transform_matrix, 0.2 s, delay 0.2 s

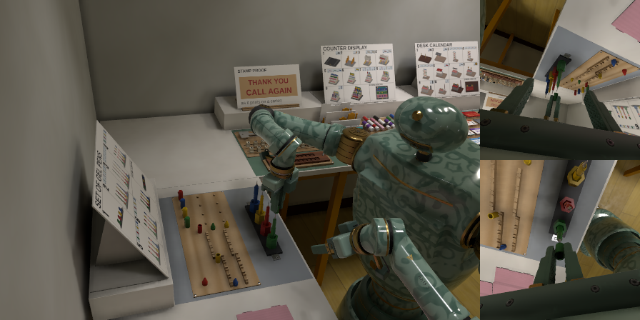R 394 -228 164, 1 0 -100, -96 -27 -1, 14. L 385 -7 197, -2 -71 -71, 100 -2 0, 80. Base. Camera 990 510 901, -45 -72 -53, -87 50 5
right matrix: 0.274 -0.962 0.007 0.394 -0.962 -0.274 -0.003 -0.228 0.005 -0.006 -1.000 0.164; gripper: 0.014
left matrix: 0.012 1.000 -0.017 0.385 0.707 -0.020 -0.707 -0.007 -0.707 -0.004 -0.707 0.197; gripper: 0.080
base: 0.000 0.000 0.000

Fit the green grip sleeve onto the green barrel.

right matrix: 0.274 -0.962 -0.002 0.395 -0.962 -0.274 0.000 -0.229 -0.001 0.002 -1.000 0.142; gripper: 0.010
left matrix: 0.011 1.000 -0.017 0.385 0.707 -0.020 -0.707 -0.007 -0.707 -0.004 -0.707 0.197
